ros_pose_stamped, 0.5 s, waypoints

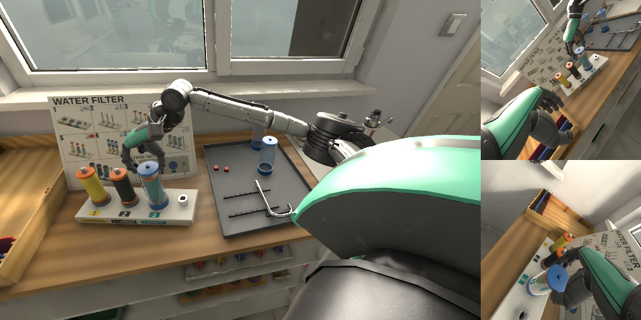R 531 -187 175, 0 -1 -100, 72 69 0, 48, tips 11 15 124, 25 78 126, 6 78 125, -10 43 56, -22 42 51. L 497 154 261, -1 0 -100, -58 81 0, 50, tips 15 -14 124, 21 -79 125, 4 -79 125, -12 -80 122, -27 -82 109. Base. Head -45 37. Camera 94 -62 542, 52 -57 -64, -71 -70 5
right_pose: {position: {x: 0.5310, y: -0.1867, z: 0.1748}, orientation: {x: 0.394, y: 0.919, z: -0.004, w: 0.004}}
right_gripper: {position: 0.0483}
right_thumb: {thumb_x: 0.0111, thumb_y: 0.0148, thumb_z: 0.1240}
right_index: {index_x: 0.0246, index_y: 0.0783, index_z: 0.1255}
right_middle: {middle_x: 0.0064, middle_y: 0.0780, middle_z: 0.1251}
right_ring: {ring_x: -0.0098, ring_y: 0.0432, ring_z: 0.0559}
right_little: {little_x: -0.0219, little_y: 0.0422, little_z: 0.0507}
left_pose: {position: {x: 0.4966, y: 0.1540, z: 0.2613}, orientation: {x: 0.305, y: -0.952, z: 0.000, w: 0.006}}
left_gripper: {position: 0.0498}
left_thumb: {thumb_x: 0.0150, thumb_y: -0.0144, thumb_z: 0.1243}
left_index: {index_x: 0.0210, index_y: -0.0792, index_z: 0.1252}
left_middle: {middle_x: 0.0040, middle_y: -0.0793, middle_z: 0.1254}
left_ring: {ring_x: -0.0124, ring_y: -0.0803, ring_z: 0.1216}
left_little: {little_x: -0.0272, little_y: -0.0817, little_z: 0.1094}
base: {forward: 0.0000, left: 0.0000, turn_left: 0.000}
head: {pan: -0.792, tilt: 0.643}

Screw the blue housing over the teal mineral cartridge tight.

right_pose: {position: {x: 0.5276, y: -0.1837, z: 0.1794}, orientation: {x: 0.394, y: 0.919, z: -0.004, w: 0.004}}
right_gripper: {position: 0.0553}
right_thumb: {thumb_x: 0.0109, thumb_y: 0.0118, thumb_z: 0.1239}
right_index: {index_x: 0.0247, index_y: 0.0812, index_z: 0.1256}
right_middle: {middle_x: 0.0063, middle_y: 0.0812, middle_z: 0.1254}
right_ring: {ring_x: -0.0100, ring_y: 0.0435, ring_z: 0.0559}
right_little: {little_x: -0.0215, little_y: 0.0422, little_z: 0.0506}
left_pose: {position: {x: 0.4961, y: 0.1543, z: 0.2616}, orientation: {x: 0.305, y: -0.952, z: 0.001, w: 0.006}}
left_gripper: {position: 0.0502}
left_thumb: {thumb_x: 0.0152, thumb_y: -0.0141, thumb_z: 0.1243}
left_index: {index_x: 0.0210, index_y: -0.0791, index_z: 0.1252}
left_middle: {middle_x: 0.0041, middle_y: -0.0798, middle_z: 0.1251}
left_little: {little_x: -0.0275, little_y: -0.0822, little_z: 0.1092}
